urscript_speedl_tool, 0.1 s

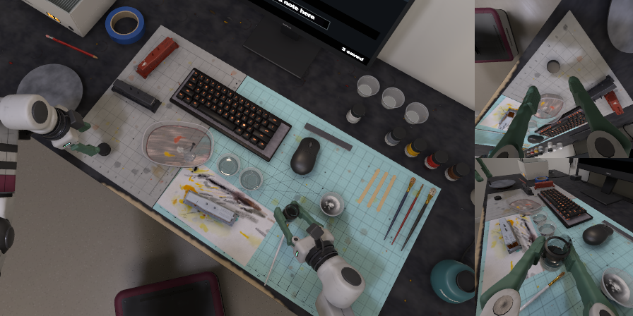R 138 921 147, -46 42 78, 89 24 39, 29. L -342 903 320, 21 97 9, -43 0 90, 52. Camera 1015, 2 96 29, 100 -2 0

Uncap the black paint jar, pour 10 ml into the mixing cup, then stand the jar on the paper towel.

speedl(in_tool([-0.076, -0.188, -0.010, -0.27, 0.11, -0.40]), a=5) # right
rq_move(255) # right
speedl(in_tool([-0.001, 0.000, 0.000, 0.00, 0.00, 0.00]), a=5) # left
rq_move(123) # left
